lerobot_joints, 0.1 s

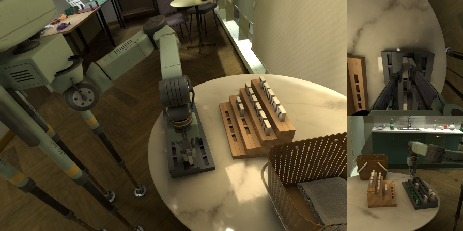R joints -34 103 89 125 78 83 -3, 569 -191 839, 0 0 -100, -100 -5 0, 11. Torso joints 618. Base. Camera 596 -577 1346, -9 75 -65, 98 -6 -19
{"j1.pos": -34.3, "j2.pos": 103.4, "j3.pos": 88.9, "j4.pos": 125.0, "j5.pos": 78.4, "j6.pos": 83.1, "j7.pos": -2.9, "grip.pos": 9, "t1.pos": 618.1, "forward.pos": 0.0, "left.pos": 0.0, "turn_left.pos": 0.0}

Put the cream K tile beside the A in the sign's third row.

{"j1.pos": -36.6, "j2.pos": 104.3, "j3.pos": 86.6, "j4.pos": 121.0, "j5.pos": 75.9, "j6.pos": 85.4, "j7.pos": 3.3, "grip.pos": 0, "t1.pos": 618.1, "forward.pos": -0.1, "left.pos": 0.1, "turn_left.pos": 0.0}
